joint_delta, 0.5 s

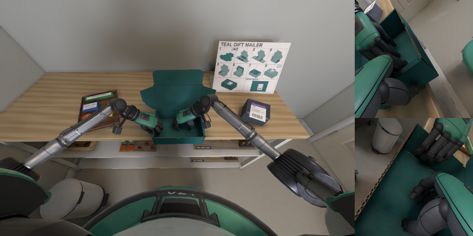R joints 36 23 -47 88 65 -73 -52, 434 -14 18, 0 -4 -100, -1 100 -4, 41, tips 15 17 124, 20 70 125, 4 76 125, -13 77 121, -28 79 109. L joints 25 47 -39 102 81 -68 -58, 394 145 30, -1 -1 -100, -4 100 -1, 5, tips 16 -52 120, 21 -71 125, 4 -72 124, -13 -72 121, -28 -74 109. Torso joints 314. Base. Head 2 50. Camera 101 4 561, 60 3 -80, 4 -100 0

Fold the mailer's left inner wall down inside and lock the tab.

R501499493492489499501504t500500500i501508501m500501500r500500500l500500500 L503501502504503497505495t501483492i499515496m501508498r500504499l500504500 B500500500
